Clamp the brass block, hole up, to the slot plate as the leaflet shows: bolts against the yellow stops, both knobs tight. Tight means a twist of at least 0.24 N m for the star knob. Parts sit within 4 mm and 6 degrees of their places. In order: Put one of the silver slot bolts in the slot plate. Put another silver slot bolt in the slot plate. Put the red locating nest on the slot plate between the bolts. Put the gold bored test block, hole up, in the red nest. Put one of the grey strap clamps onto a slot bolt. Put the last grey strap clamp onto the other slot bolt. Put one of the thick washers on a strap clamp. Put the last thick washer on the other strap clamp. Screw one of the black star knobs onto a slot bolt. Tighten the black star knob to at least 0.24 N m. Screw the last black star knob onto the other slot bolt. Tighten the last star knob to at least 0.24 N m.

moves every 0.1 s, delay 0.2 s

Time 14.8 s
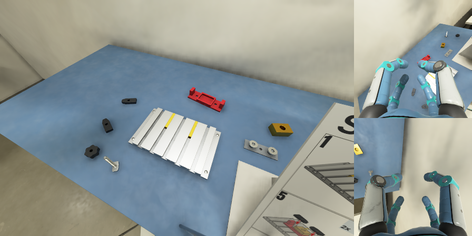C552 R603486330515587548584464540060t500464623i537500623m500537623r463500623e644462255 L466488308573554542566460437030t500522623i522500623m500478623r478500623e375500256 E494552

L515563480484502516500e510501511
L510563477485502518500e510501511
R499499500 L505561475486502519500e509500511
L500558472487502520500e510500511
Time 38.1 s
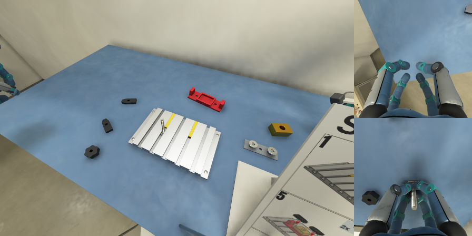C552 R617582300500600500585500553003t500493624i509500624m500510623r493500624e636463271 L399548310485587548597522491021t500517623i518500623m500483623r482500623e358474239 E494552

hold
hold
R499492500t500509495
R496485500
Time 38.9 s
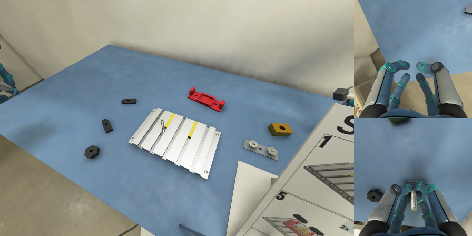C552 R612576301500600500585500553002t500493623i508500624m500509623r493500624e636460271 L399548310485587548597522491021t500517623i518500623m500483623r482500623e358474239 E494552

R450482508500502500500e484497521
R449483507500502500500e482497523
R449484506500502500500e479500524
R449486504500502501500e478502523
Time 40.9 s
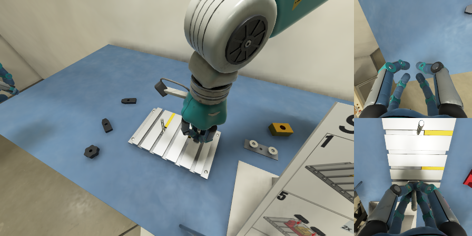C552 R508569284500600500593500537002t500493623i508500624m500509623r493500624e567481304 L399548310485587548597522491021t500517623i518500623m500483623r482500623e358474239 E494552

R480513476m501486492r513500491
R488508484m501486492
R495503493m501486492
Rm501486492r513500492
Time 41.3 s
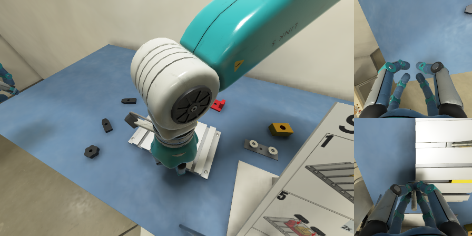C552 R497575272500600500594500534002t500493623i508500624m500509623r493500623e556490301 L399548310485587548597522491021t500517623i518500623m500483623r482500623e358474239 E494552

Rm501486492
Rm501486492
R501499499m501486492
R500500498502501500500m502486492
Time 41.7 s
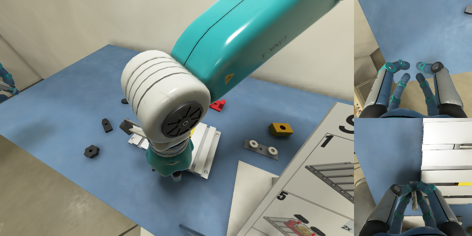C552 R496576271500600500594500534002t500493623i508500624m500509623r493500623e556490301 L399548310485587548597522491021t500517623i518500623m500483623r482500623e358474239 E494552

R500501497504501499500m502486492
R500502496505501498500m502486492
R500502495506501498500m502486492
R500503495507501498500m502486492
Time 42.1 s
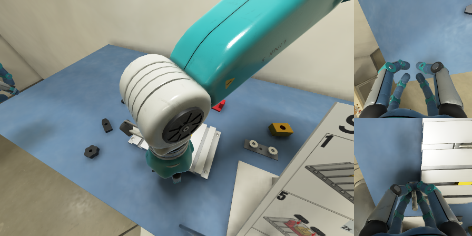C552 R496577271501600503594498533002t500493623i508500624m500509623r493500623e554491300 L399548310485587548597522491021t500517623i518500623m500483623r482500623e358474239 E494552

R501503496507500498500m502486492
R502502499506500498500m502486492e490499497
R502500502504500498500m502486492r513501493
R502500504m502486492
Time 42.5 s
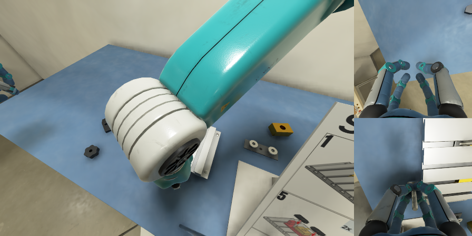C552 R497578269504599513594492532002t500493623i508500624m500509623r493500623e549492298 L399548310485587548597522491021t500517623i518500623m500483623r482500623e358474239 E494552

R502500504m502486492
R502500503m502486492
R501500501i485501491m502485492r514501492
R501500501499500501500i485501491m502485492r514501492
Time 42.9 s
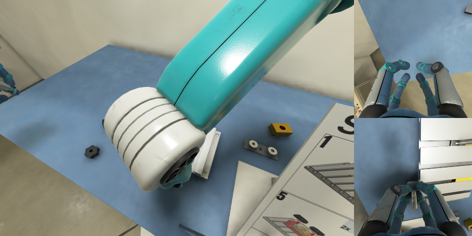C552 R497579271505599515594490532002t500493623i508500624m500509623r493500623e549491298 L399548310485587548597522491021t500517623i518500623m500483623r482500623e358474239 E494552

R501500502497500502500i485501491m502485492r514501492
R501499503497500502500i485501491m502485492r514501492
R501497502497500501500i485501491m502485492r514501492
R501497502497500501500i485501491m502485492r514501492
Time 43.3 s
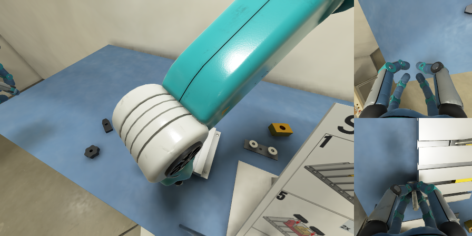C552 R498580272503599512594493532002t500493623i508500624m500509623r493500623e551491299 L399548310485587548597522491021t500517623i518500623m500483623r482500623e358474239 E494552

R501498502497500502500m502485491r514501492
Rt501510494i484501490m502484490r515501491
R501498500499500501500t501510494i484501490m502484490r515501491
Rt501510494i484501490m502484490
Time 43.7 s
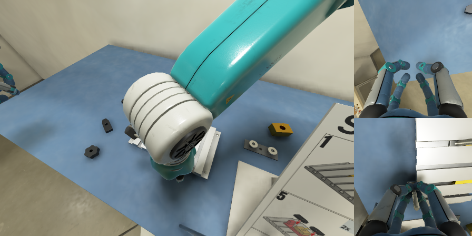C552 R498579273501600508595496532002t500493623i508500624m500509623r493500623e554491300 L399548310485587548597522491021t500517623i518500623m500483623r482500623e358474239 E494552

Rt501510494i484501490m502485490
Rt501512493i481501488m502482489r517501489
R501498502501500499500i480501487m502481488r518501488
R503498506502500498500m502481488
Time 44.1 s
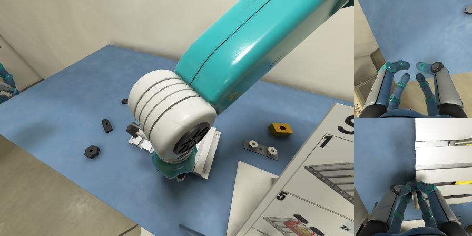C552 R498579273501600508595497532002t500493623i508500624m500509623r493500623e554491300 L399548310485587548597522491021t500517623i518500623m500483623r482500623e358474239 E494552

R505498511502500498500m502481488
R507498515502501499500t501513493m502481488r517501489
R509498519t501513493m502481488
R511497523500500500500t501512493m502481488
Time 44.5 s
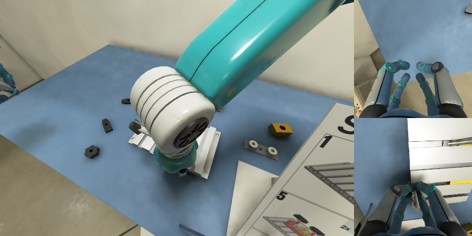C552 R500579277503599510595494532002t500493623i508500624m500509623r493500623e556489301 L399548310485587548597522491021t500517623i518500623m500483623r482500623e358474239 E494552

R511497525t501512492m502481488
R511497525t501512492m502481488
R509497520499500501500t501512492m502481488
R506497513t501512493m502481488
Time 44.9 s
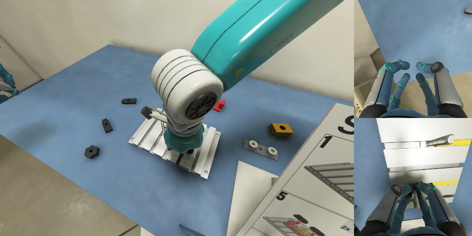C552 R505579288503599510595494532002t500494623i508500623m500509623r493500623e562486303 L399548310485587548597522491021t500517623i518500623m500483623r482500623e358474239 E494552

R503497508t501512493m502481488
R502496506499500500500t501512493m502481488
Rt501512493m502481488
Rt501512493m502481488
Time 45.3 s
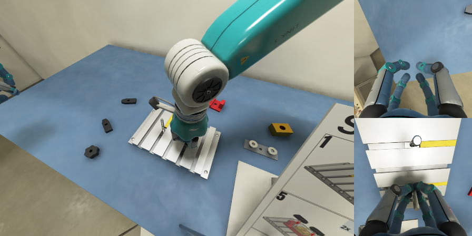C552 R507579292502600508595495532002t500493623i508500623m500509623r493500623e565485303 L399548310485587548597522491021t500517623i518500623m500483623r482500623e358474239 E494552

Rt501513493m502481488
Rt501513493m502481488
R500497499500500500500t501513493m502481488
Rt501513492m502481488
Rt501513492m502481488
Rt501513492m502481488
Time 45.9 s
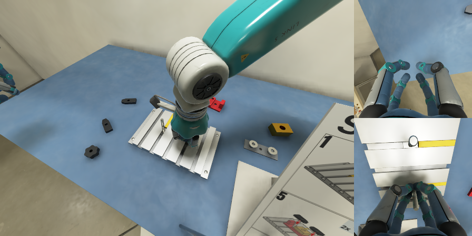C552 R507579292502600507595496532002t500494624i508500623m500509623r493500623e565485303 L399548310485587548597522491021t500517623i518500623m500483623r482500623e358474239 E494552

R500499500t501511494i483500490m502484490r515500491
Rt500505497i493500496m501493496r507500496
R500498500501500500500t500499500i501500500m500501500r499500500
Rt500498500i502500500m500502500r498500500
R500498500t500497500i503500500m500503500r497500500
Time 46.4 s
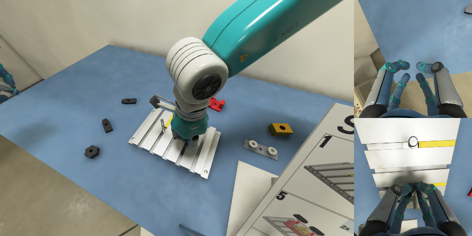C552 R507579292502600507595496532004t500493624i509500624m500510624r492500623e565485303 L399548310485587548597522491021t500517623i518500623m500483623r482500623e358474239 E494552

Rt500496500i504500500m500503500r497500500
Rt500490499i508500499m500508499r491500499
Rt500492500m500506500
Ri505500500m500504500r495500500
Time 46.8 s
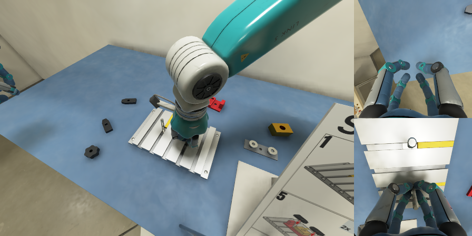C552 R507579292502600508595495532013t500487624i513500623m500514623r487500623e565485303 L399548310485587548597522491021t500517623i518500623m500483623r482500623e358474239 E494552

Rt500499500
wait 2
R500491499
R500481499
R500468500
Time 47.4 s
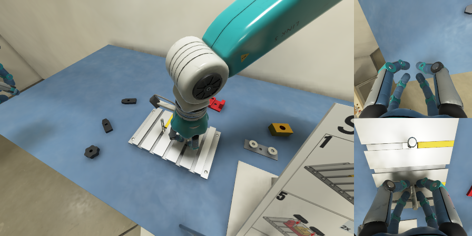C552 R507579292502600508595495532021t500483623i518500623m500517623r482500623e565485304 L399548310485587548597522491021t500517623i518500623m500483623r482500623e358474239 E494552

R500460499
R500464499
R500475499
R500487499
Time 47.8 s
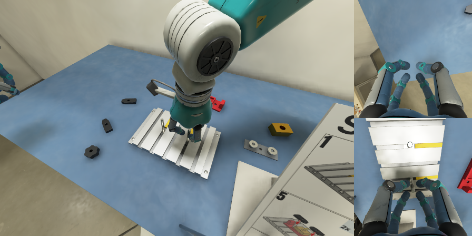C552 R507566292502600508595495532021t500483623i518500623m500517623r482500623e567475306 L399548310485587548597522491021t500517623i518500623m500483623r482500623e358474239 E494552

hold
hold
hold
Rt500497501i504500501m500503501r496500501
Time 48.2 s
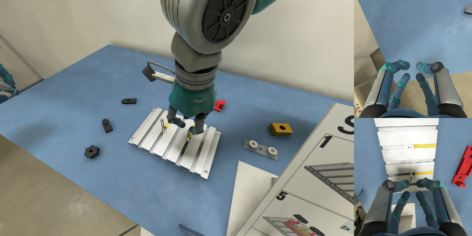C552 R507561292502600508595495532021t500483623i518500623m500517623r482500623e568473306 L399548310485587548597522491021t500517623i518500623m500483623r482500623e358474239 E494552

Rt500484504i523500505m500516504r477500505
Rt500464505i544500503m500536505r456500503
Rt500454500i561500492m500547500r439500492
Rt500463496i552500486m500541496r448500486
Rt500477494i534500486r466500486
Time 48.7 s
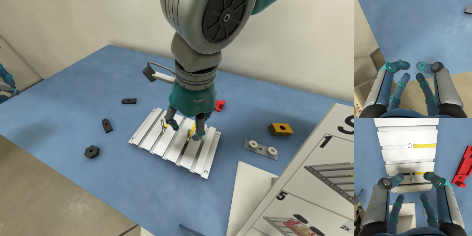C552 R507561292502600508595495532084t500450629i556500628m500547629r444500628e568473306 L399548310485587548597522491021t500517623i518500623m500483623r482500623e358474239 E494552

Rt500490497
Ri510500493r490500492
hold
Rr494500495
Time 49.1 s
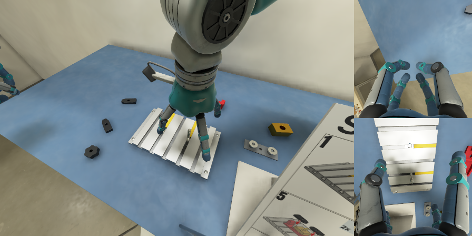C552 R507561292502600508595495532126t500428623i590500614m500572624r409500613e568473306 L399548310485587548597522491021t500517623i518500623m500483623r482500623e358474239 E494552

R502498503501498502500t500509500i504500496m500492500
R505497509504496504500t500512500i503500497m500489500
R510497520509491506500t500511499m500490499
R516496532513486509500t500508499m500491499r499500499
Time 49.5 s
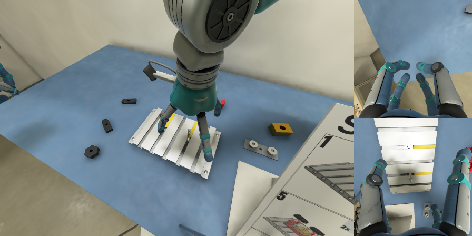C552 R508561294499599510594497535117t500435624i594500611m500565624r405500609e570472306 L399548310485587548597522491021t500517623i518500623m500483623r482500623e358474239 E494552

R520496541514482508500t500506500m500490500e534487498
R523498547513480504500t500506500m500489500e529485497
R522502549508480498500t500505500m500488500e514482499
R521509548500480492500t500506500m500489500e498483501
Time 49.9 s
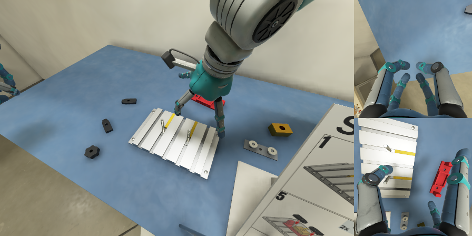C552 R515561311485595526583497556096t500444623i593500611m500553623r404500608e583468306 L399549310485587548597522491021t500517623i518500623m500483623r482500623e358474239 E494552

R519514545492482489500t500507500m500488500e488490502
R515515540488485489500t500508500m500495500e483503502
R513517533486487490500t500508500m500495500
R509514523487490493500t500508500m500497500
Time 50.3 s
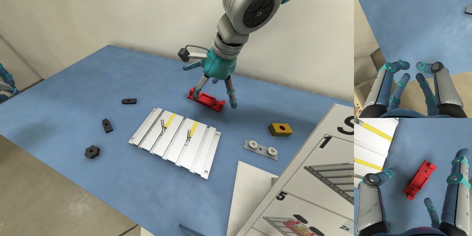C552 R524567331493599515565493576075t500452623i593500611m500541623r404500608e579464306 L399549310485587548597522491021t500517623i518500623m500483623r482500623e358474239 E494552

R506510515490493495500t500499500m500498500
R503505507494496497500t500503500i502500498m500491499r501500501
Rt500504500i503500497m500499500r501500500
Rt500505499m500495499
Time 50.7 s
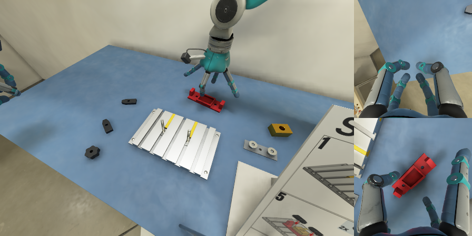C552 R526572338500600499556500583068t500457623i593500611m500538623r404500608e575473306 L399549310485587548597522491021t500517623i518500623m500483623r482500623e358474239 E494552

R500498499t500503500i502500498m500503500r499500499
Rt500502500m500502500
R501503499r499500500
R501508499i502500498m500501500
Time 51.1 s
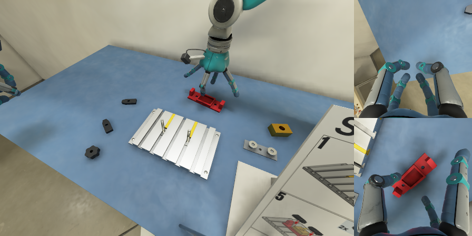C552 R526572338500600499555501583061t500462623i592500612m500536623r403500608e575473306 L399549310485587548597522491021t500517623i518500623m500483623r482500623e358474239 E494552

R502516498501500500500i502500498
R502522498
R502523498
R501520499i504500497
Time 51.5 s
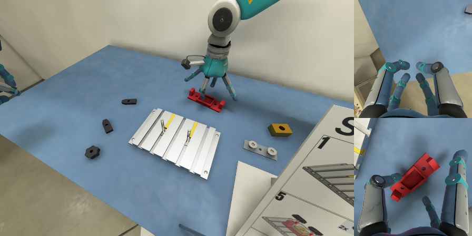C552 R527579337500600500556500583061t500463623i590500614m500537623r404500609e573478305 L399549310485587548597522491021t500517623i518500623m500483623r482500623e358474239 E494552

R501514500
R500510499
R500505499i503500497
Ri503500497
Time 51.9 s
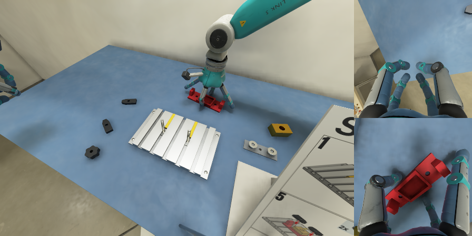C552 R527586337500600500556500583061t500463623i593500611m500537623r404500609e571484304 L399549310485587548597522491021t500517623i518500623m500483623r482500623e358474239 E494552

Ri503500497
Rt500504500m500496500
Rt500512500m500488500
Rt500512500i503500497
Rt500506500m500494500
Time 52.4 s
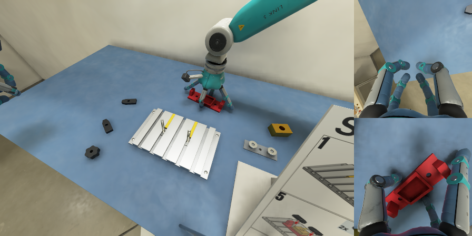C552 R527587337500600500555500583057t500465623i593500611m500536623r404500609e571485304 L399549310485587548597522491021t500517623i518500623m500483623r482500623e358474239 E494552

Rt500504498i502500498m500492497
Rt500511495i500500499m500483493r503500502
Rt500517492i497500502m500475488r506500505
Ri496500503m500477490r507500506
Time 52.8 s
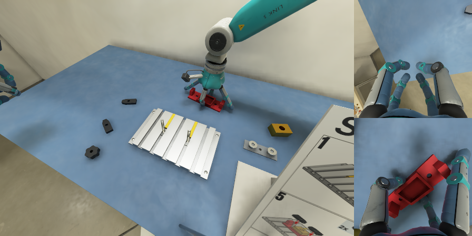C552 R527587337500600500555500583044t500471623i593500612m500529623r404500609e571485304 L399549310485587548597522491021t500517623i518500623m500483623r482500623e358474239 E494552

Rt500517493i496500503m500476490r505500504
Rr504500503
Ri497500502
hold
hold
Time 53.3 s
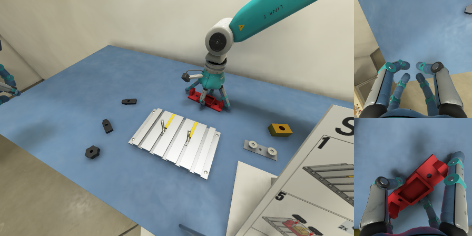C552 R527587337500600500555500583042t500473622i587500616m500528623r413500616e571485304 L399549310485587548597522491021t500517623i518500623m500483623r482500623e358474239 E494552

R500492499
R499483497
R493472489500499500500
R486464480500498500500
R480460472500497500500
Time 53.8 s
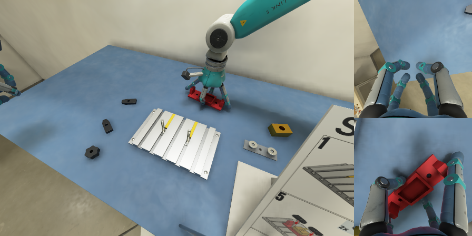C552 R527582336500600500555500583042t500473622i587500616m500528623r413500616e573479305 L399549310485587548597522491021t500517623i518500623m500483623r482500623e358474239 E494552

R477462467499496500500e493464504
R474467463499495500500e489468502
R472473460500495500500
R470482458500495500500
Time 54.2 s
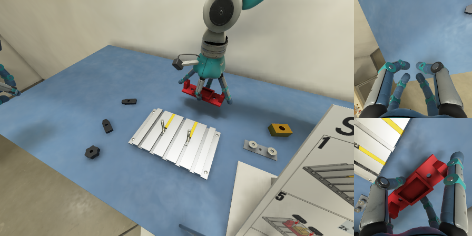C552 R518566325500600500551500586042t500473622i587500616m500528623r413500616e571464307 L399549310485587548597522491021t500517623i518500623m500483623r482500623e358474239 E494552

R470492457499495500500
R470501457499495500500
R473507462500496500500
R480509472500497500500
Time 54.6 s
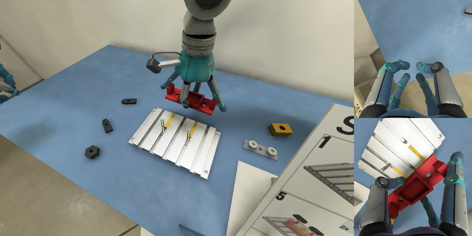C552 R506561307500600500544500590042t500473622i587500616m500528623r413500616e561460306 L399549310485587548597522491021t500517623i518500623m500483623r482500623e358474239 E494552

R488507483499498500500
R495503491
hold
hold
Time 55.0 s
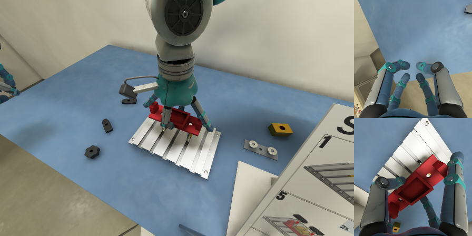C552 R498564296500600499541501591042t500473622i587500616m500528623r413500616e554463305 L399549310485587548597522491021t500517623i518500623m500483623r482500623e358474239 E494552

hold
R500499500501500500500
R501501500
R501503499
R501504499501500501500
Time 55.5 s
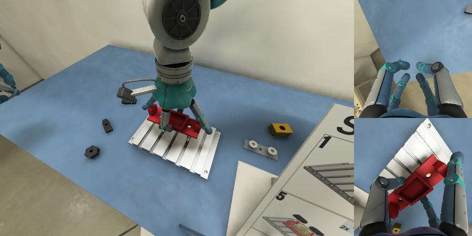C552 R498565296500600500541500591042t500473622i587500616m500528623r413500616e554463305 L399549310485587548597522491021t500517623i518500623m500483623r482500623e358474239 E494552

R501503500
R501503500
R501504500
R501504499
